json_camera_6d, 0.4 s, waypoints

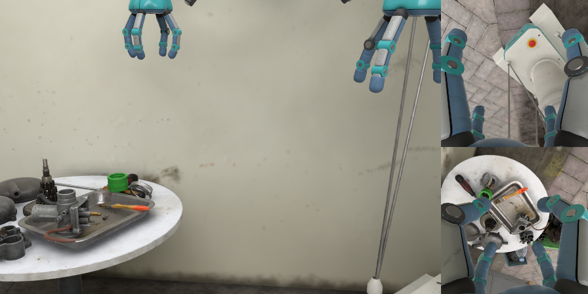R -139 -193 936, 0 97 25, -36 23 -90, 74, tips 0 -44 123, 43 0 124, 0 43 124, -43 0 124. L 236 -85 571, 0 97 25, -63 -19 76, 126, tips 0 73 123, 73 0 123, 0 -73 123, -73 0 123. Camera 396, 0 -97 -25
{"right": {"position": [-0.139, -0.193, 0.936], "rotation": [0.934, 0.093, -0.346, -0.358, 0.233, -0.904], "gripper": 0.074, "thumb": [0.000, -0.044, 0.123], "index": [0.043, 0.000, 0.124], "middle": [0.000, 0.043, 0.124], "ring": [-0.043, 0.000, 0.124]}, "left": {"position": [0.236, -0.085, 0.571], "rotation": [-0.780, 0.159, -0.605, -0.625, -0.191, 0.757], "gripper": 0.126, "thumb": [0.000, 0.073, 0.123], "index": [0.073, 0.000, 0.123], "middle": [0.000, -0.073, 0.123], "ring": [-0.073, 0.000, 0.123]}}

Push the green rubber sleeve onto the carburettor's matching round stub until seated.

{"right": {"position": [-0.210, -0.230, 0.998], "rotation": [0.654, 0.190, -0.733, -0.757, 0.163, -0.633], "gripper": 0.074, "thumb": [0.000, -0.043, 0.123], "index": [0.044, 0.000, 0.124], "middle": [0.000, 0.044, 0.124], "ring": [-0.044, 0.000, 0.124]}, "left": {"position": [0.236, -0.085, 0.571], "rotation": [-0.780, 0.159, -0.605, -0.625, -0.191, 0.757], "gripper": 0.126, "thumb": [0.000, 0.073, 0.123], "index": [0.073, 0.000, 0.123], "middle": [0.000, -0.073, 0.123], "ring": [-0.073, 0.000, 0.123]}}
